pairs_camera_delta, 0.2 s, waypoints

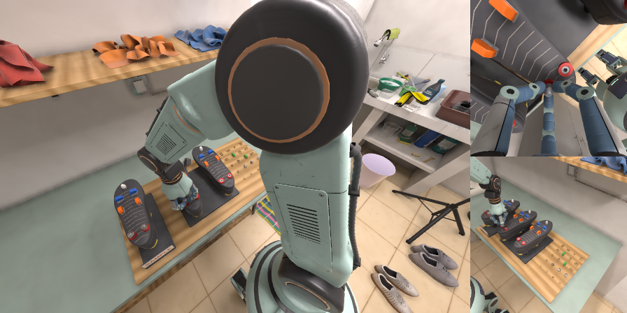R -184 160 573, 0 67 75, 74 50 -45, 13, tips 0 -15 146, 12 8 146, -12 7 146. Base. Camera 714, 0 -67 -75

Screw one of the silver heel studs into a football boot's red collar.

position x=+0 y=+1 z=+1 grip=-13 thumb thumb_x=+0 thumb_y=+11 thumb_z=-5 index index_x=-14 index_y=-8 index_z=-8 middle middle_x=+15 middle_y=-9 middle_z=-9 | base forward=+0 left=+0 turn_left=+0.0
